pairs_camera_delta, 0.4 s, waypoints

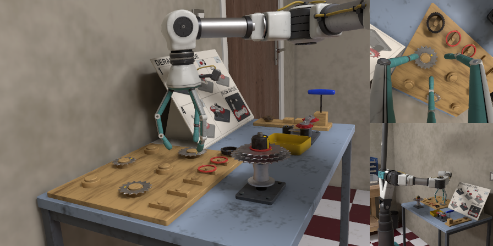R 8 53 940, 7 97 23, -43 24 -87, 81, tips 0 -47 199, 40 23 199, -41 24 199. Camera 322, -7 -97 -23

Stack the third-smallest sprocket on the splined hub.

position x=+9 y=-4 z=+18 rotation rx=+0.1 ry=+0.0 rz=-0.1 grip=+1 thumb thumb_x=+0 thumb_y=+0 thumb_z=+0 index index_x=+0 index_y=+0 index_z=+0 middle middle_x=+0 middle_y=+0 middle_z=+0
